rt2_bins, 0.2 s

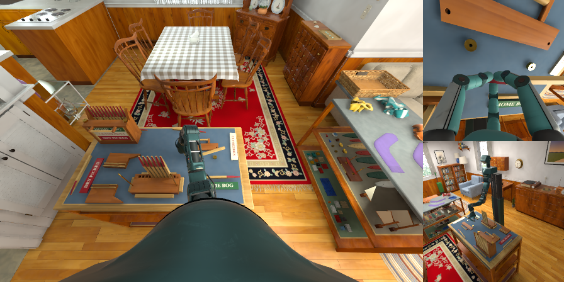R 542 114 936, 4 -23 -97, -23 -95 21, 8, tips 0 -10 150, 8 4 152, -16 9 154. Base. Camera 103 1 1679, 59 1 -81, 1 -100 0

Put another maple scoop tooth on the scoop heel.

0 135 125 141 97 123 165 254 128 128 128 128 128 128 128 128 128 128 128 128
